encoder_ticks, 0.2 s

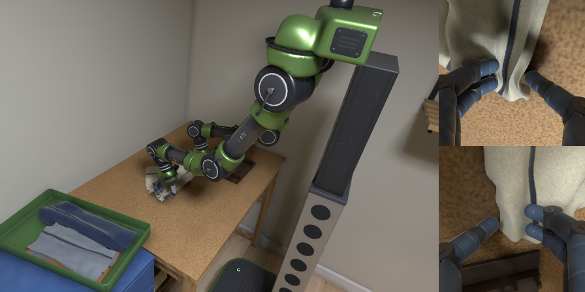R joints -12 11 73 7 -110 14, 496 -130 29, 22 0 -98, 98 -3 22, 28, tips 0 -23 146, 12 22 146, -12 22 146. L joints -14 20 58 7 -109 13, 523 102 22, 15 -1 -99, -99 3 -15, 28, tips 0 23 145, 12 -22 146, -12 -22 147. Torso joints 757. Base. Camera -67 945 939, 33 -79 -52, -88 -45 13
1916,2169,2881,2126,792,2211,28,0,-23,146,12,22,146,-12,22,146,1889,2278,2710,2127,807,2195,28,0,23,145,12,-22,146,-12,-22,147,757,0,0,2048

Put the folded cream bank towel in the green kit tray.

1917,2170,2878,2126,794,2211,28,0,-23,146,12,22,146,-12,22,146,1890,2278,2706,2127,808,2194,28,0,23,145,12,-22,147,-12,-22,147,757,0,0,2048
